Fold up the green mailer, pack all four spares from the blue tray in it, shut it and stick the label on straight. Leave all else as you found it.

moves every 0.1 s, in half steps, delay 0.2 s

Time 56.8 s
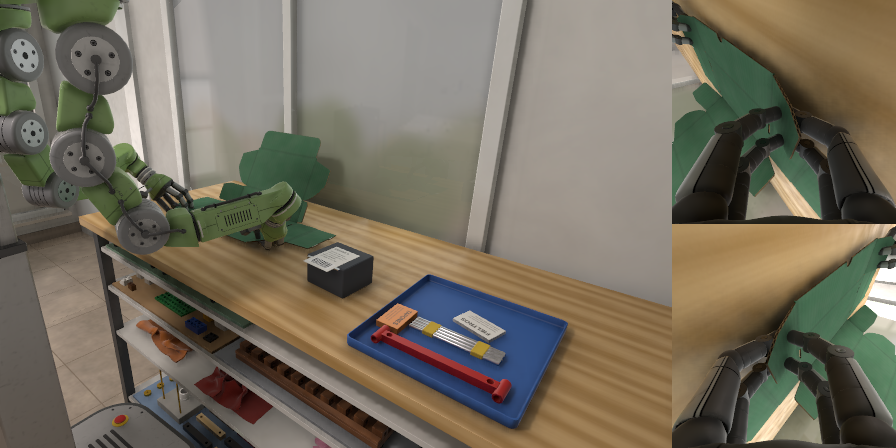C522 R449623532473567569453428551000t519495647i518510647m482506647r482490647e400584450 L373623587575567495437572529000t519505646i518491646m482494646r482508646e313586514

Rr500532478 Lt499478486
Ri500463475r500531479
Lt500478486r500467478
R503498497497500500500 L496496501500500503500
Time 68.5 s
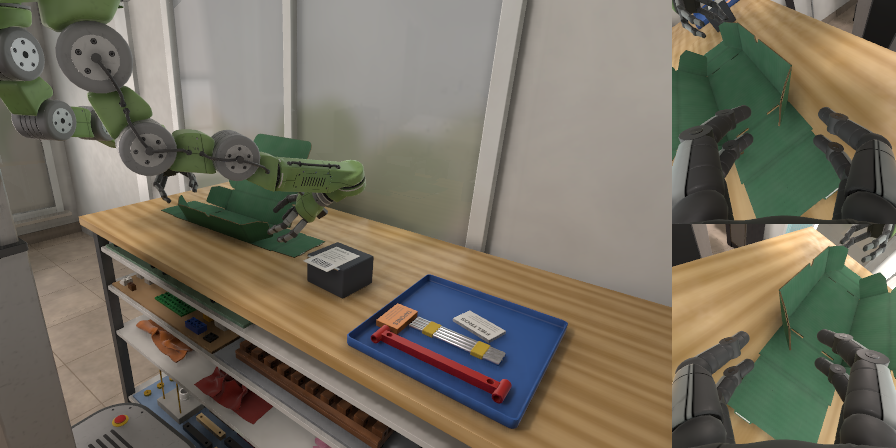C522 R460610527426562526506467594081t519451646i518548647m482548647r482452647e442551473 L366610595547562437412532465080t519548647i518452647m482452647r482548647e323550561

R514508509484524496500t500493500 L499508516500476517500
R514508506484524496500 L500510514501476516500r500502499
R514508506484522493500t500499500 L500510514501476516500
R516508507484522493500 L500510514500476517500
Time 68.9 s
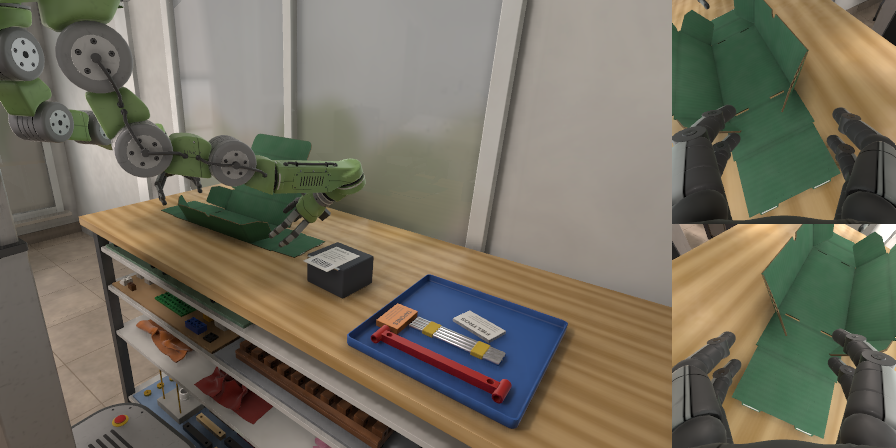C522 R464613529434568531524480595110t519437647i518563647m482562647r482438647e440554472 L367613599550569447417520448110t519563647i518437647m482438647r482563647e321553558

R514510509484524496500 L500508514500476517500
R513510507484524496500 L500510514500474517500
R514510506484524493500 L500508514499474516500
R516508507484524493500 L500508514499476516500
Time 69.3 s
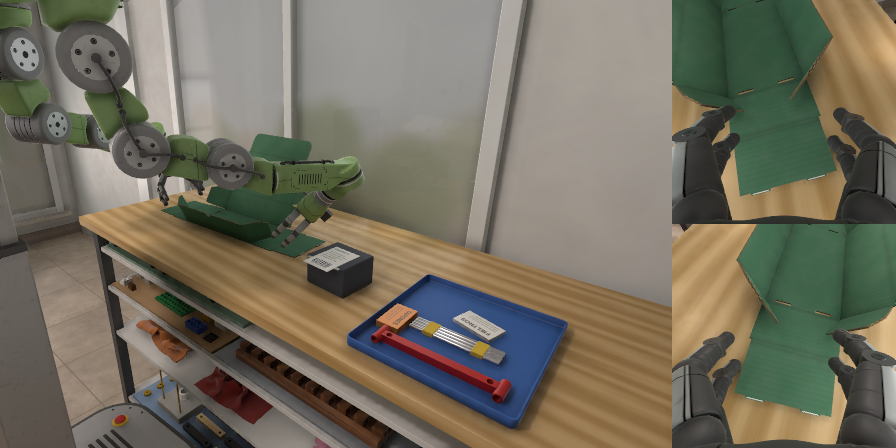C522 R468616531442574533539490592110t519437647i518563647m482563647r482438647e438556472 L367616603550575456426510433110t519563647i518437647m482438647r482563646e321555556

R514510509484524493500 L501510513500476517500
R510512510484522493500 L506512511503478517500
R496520513484516487500 L516520501508484520500
R482524518486510483500 L524526490510488521500
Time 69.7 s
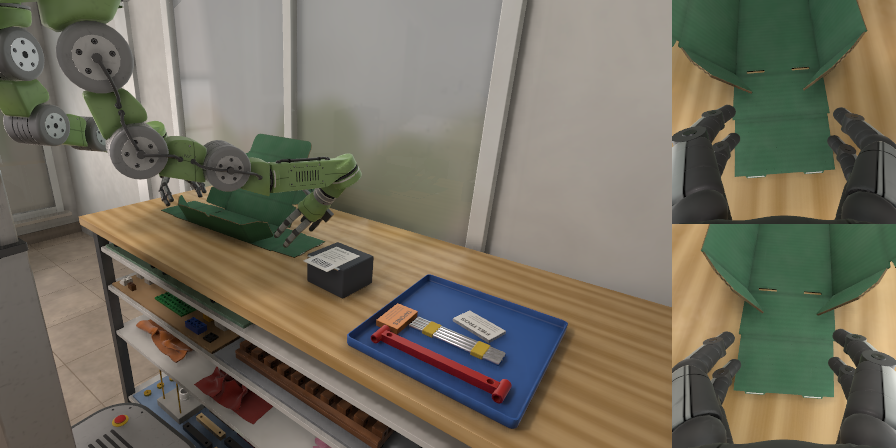C522 R471618533450580533552497585110t519437647i518563647m482563647r482438647e437556472 L367618606548580463437503423110t519563647i518437647m482438647r482563646e321556554

R469518523487506484500 L530518479510494518500
R462508524489502486500 L534506472511498514500
R459500524492500486500 L537502469510500513500e520518469
R458500525492500486500 L540500469510500513500
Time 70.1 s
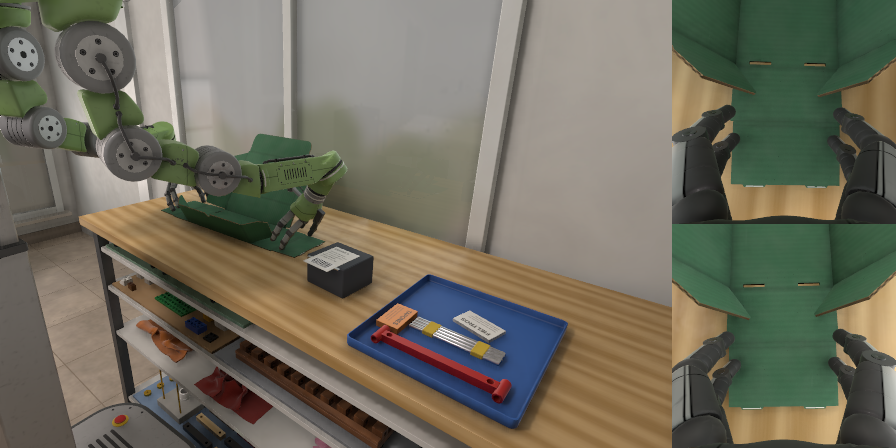C522 R467622537461588527558500582110t519437647i518563647m482563647r482438647e431560473 L373622604539588472442500418110t519563647i518437647m482438647r482563646e325559549

R458500525492500486500 L540500469510500513500
R459500527490500484500 L540500469510500516500
R458502525489500483500 L540502469511500517500
R458502525487500482500 L541502470513500518500
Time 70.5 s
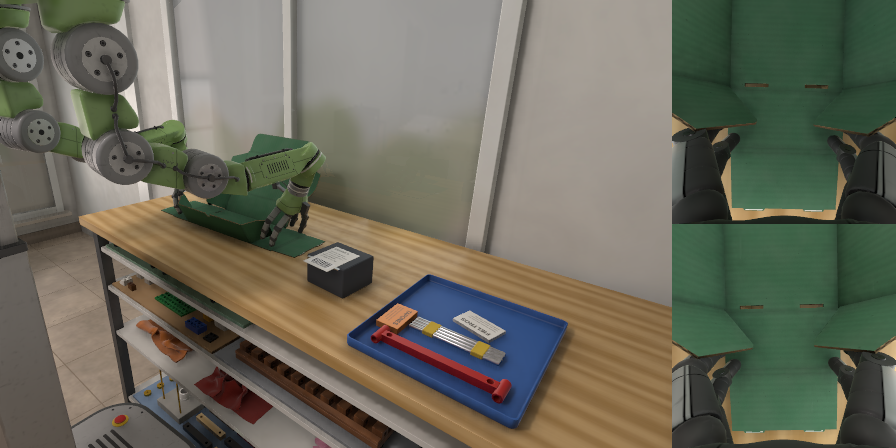C522 R458623543472594520558500582111t519437647i518563647m482563647r482438647e421562475 L381623597528594480442500418110t519563647i518437647m482438647r482563646e330563540

R456504527487500482500i500500499 L540504469513500518500i500500499
R455506528486500480500 L542506466514500520500
R452508528486500480500 L544508465514500520500t501499500
R453506530486500480500 L544506468514500520500
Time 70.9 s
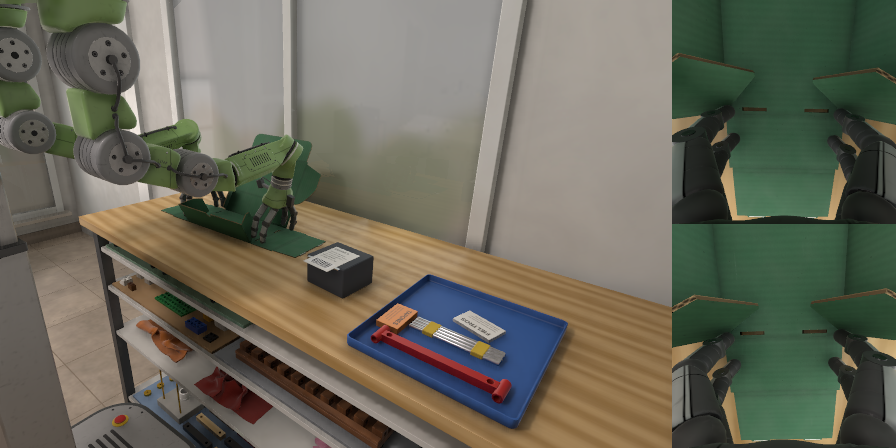C522 R451623548484598512558500582111t518437647i518563646m482563647r482438647e417562478 L388623593517598488443500418110t518563647i518438647m482438647r482563646e333563537

R455502528487500482500i500501500 L541502470513500518500i500498500
R459498524490500484500 L537498472510502516500
R475498514494500492500i500502500 L523498480506502508500i500497500
Lt500502500
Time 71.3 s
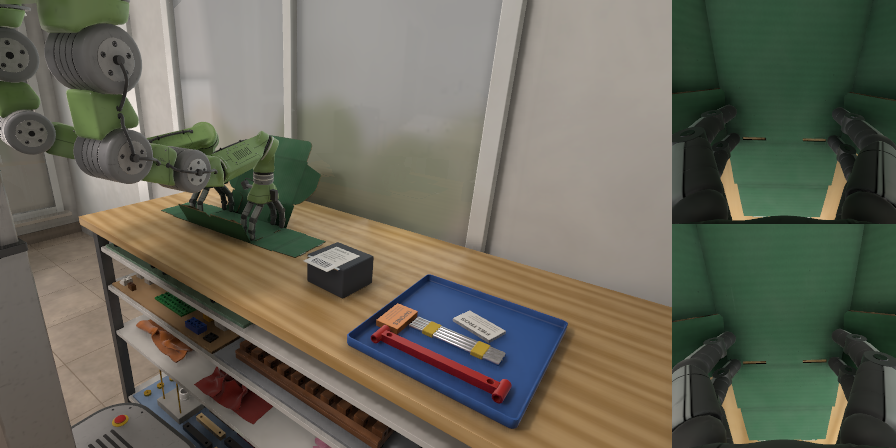C522 R442625554499600501558500582108t518438647i518562646m482563647r482438647e410562484 L398625586501600499442500418108t519562647i518438647m482438647r482563646e342562532

Rt500499500
hold
Rt500498500
hold
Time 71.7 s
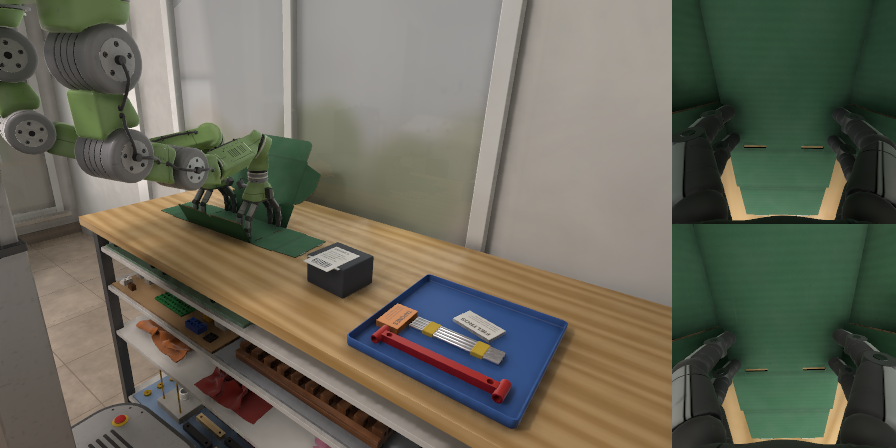C522 R441625555500600500558500582109t519438647i518563647m482563647r482438647e409561484 L399625585500600500442500419110t519562647i518437647m482438647r482563646e342562532

Ri500502500 L499498501t500502500
R501500499t500498499
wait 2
Lt499501499
L499500499i500497499
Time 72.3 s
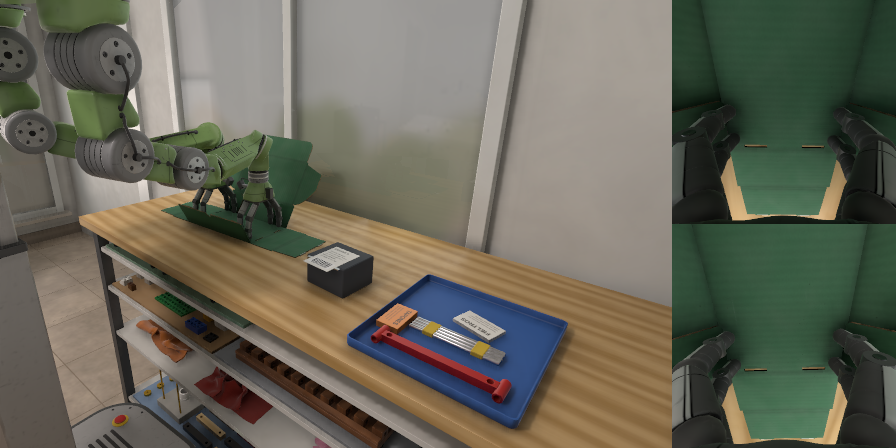C522 R441625555500600500558500582111t519437646i518563647m482563647r482438647e409561485 L399625585500600500442500419110t519564647i518438647m482438647r482563646e342562532

R509500492503500503500 L487500507497498497500
R530500476508500511500 L467502521492498489500
R545500466514500520500 L453500530486500480500
R551496463517500525500 L448496532483500475500t501500500
R548494463518500527500 L449494534483500475500
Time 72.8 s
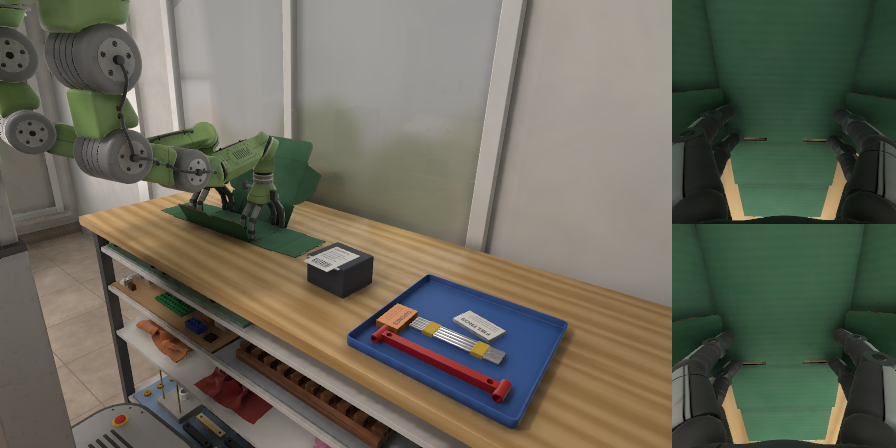C522 R446625551492600506558500582111t519436646i518563647m482563647r482437647e412562481 L394625589508600494442500418111t518564646i518436646m482437647r482563646e338563534

R545492466518498527500t499500500 L452492531482500473500
R542490469518500527500i500500499 L455490528482500473500
R541488470518500527500t500501501i500499500 L458488528482500473500i500501500
R531490477514500520500 L467490521484500479500t500499500e480496531
